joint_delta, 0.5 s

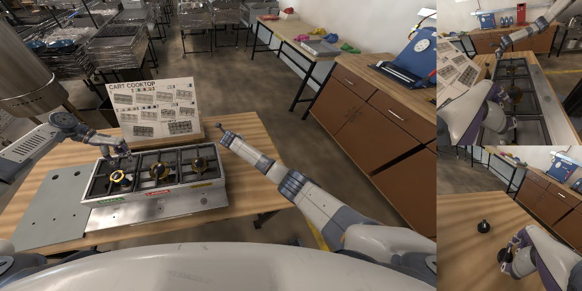R joints 42 8 -57 62 -1 -76 106, 663 -91 842, 20 16 -97, 63 -78 0, 17, tips 15 24 124, 16 69 125, 7 43 68, -10 40 60, -21 40 54. L joints 39 67 -45 77 120 -87 -53, 442 390 1011, -44 -24 -87, -47 88 0, 17, tips 15 -24 124, 15 -69 126, 6 -43 74, -10 -40 66, -21 -39 60. Torso joints 819. Base. Head 0 52. Camera 126 0 1524, 62 0 -79, 0 -100 0

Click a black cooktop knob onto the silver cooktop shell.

R515513499705524315471485t502517496i502484496m500500496r500501496l500500498 L500500500500500500500501t500500500i500500500m500500500l500500500 B500500500
